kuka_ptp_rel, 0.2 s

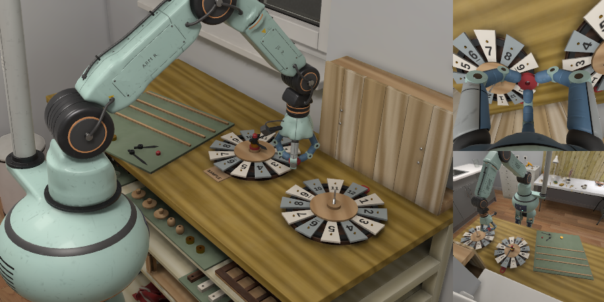R joints 9 44 91 1 41 -52, 544 -82 121, 0 0 -100, 73 68 0, 26, tips 0 -22 132, 18 10 132, -19 10 132. Torso joints 318. Base. Camera -432 -1060 974, 52 68 -51, 79 -61 0

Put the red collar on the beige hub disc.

PTP_REL {A1 4.18, A2 2.41, A3 -5.94, A4 0.38, A5 3.58, A6 -4.40}
GRIP(11.2)
